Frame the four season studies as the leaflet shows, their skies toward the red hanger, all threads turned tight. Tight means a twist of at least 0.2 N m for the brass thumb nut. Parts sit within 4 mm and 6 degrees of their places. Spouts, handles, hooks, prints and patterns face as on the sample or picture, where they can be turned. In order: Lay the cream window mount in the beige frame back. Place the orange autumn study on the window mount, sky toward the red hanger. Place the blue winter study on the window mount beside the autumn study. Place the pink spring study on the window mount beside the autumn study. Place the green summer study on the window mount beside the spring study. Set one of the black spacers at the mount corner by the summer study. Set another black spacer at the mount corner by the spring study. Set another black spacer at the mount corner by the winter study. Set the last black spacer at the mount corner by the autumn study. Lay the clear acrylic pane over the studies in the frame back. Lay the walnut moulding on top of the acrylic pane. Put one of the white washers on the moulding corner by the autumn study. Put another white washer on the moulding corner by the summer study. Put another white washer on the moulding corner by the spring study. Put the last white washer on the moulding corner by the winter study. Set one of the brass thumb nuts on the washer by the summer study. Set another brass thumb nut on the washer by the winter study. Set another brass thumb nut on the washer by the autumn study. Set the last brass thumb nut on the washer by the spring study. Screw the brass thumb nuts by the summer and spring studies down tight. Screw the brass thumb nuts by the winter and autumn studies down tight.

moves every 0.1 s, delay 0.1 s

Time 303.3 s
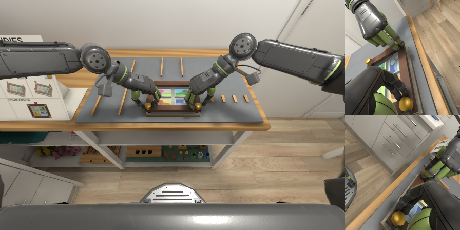C554 R525595332499600500403499476028t515525624i524569626m507569625r490540562l478540556e607546295 L477596330500600500403500475025t516472623i523432625m505432625r490457556l478458551e391530288 E500554

Rr500500502l501499502
Rr500500502l501500502 Lt500498500
Rr500500502
Rr500500502
R501499500l500500501 L501500499
hold
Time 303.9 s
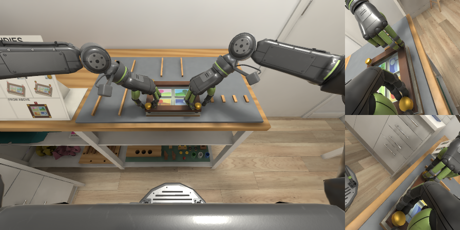C554 R525595332500600500403500476030t515525624i523570626m507569625r490540565l479539559e607546295 L477596330500600500403500475025t516472623i523432625m505432625r490457556l478458551e391530288 E500554

R501499499500499500500
R501499499
hold
Rt500503500i500496499m499496500 Lt500502501i501503500m501503500r500503510l501503509
